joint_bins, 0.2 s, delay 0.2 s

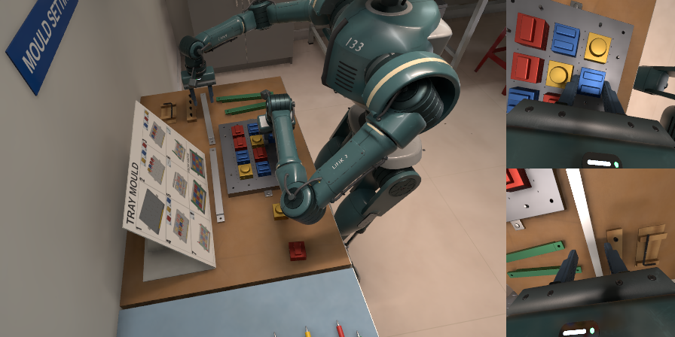R joints 63 47 -67 87 -108 92 -57, 507 -280 86, 0 0 -100, 100 6 0, 49. L joints 52 18 -83 118 -127 78 5, 285 -76 58, 1 -40 -92, -100 -1 0, 42. Torso joints 431. Base. Camera 426 718 832, -5 -65 -76, -99 15 -6

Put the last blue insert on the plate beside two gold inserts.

128 128 128 128 128 128 128 115 127 128 127 127 127 127 127 74 128 128 128 128
